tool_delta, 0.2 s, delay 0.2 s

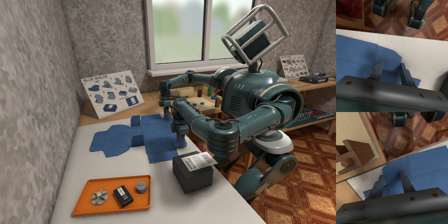R -25 477 1029, 0 100 -9, 22 -9 -97, 41. L 48 477 713, 0 100 7, 22 7 -97, 41. Base. Camera 495, -1 40 92, 100 3 0

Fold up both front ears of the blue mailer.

R499523466498500500499 L500479465501500500499
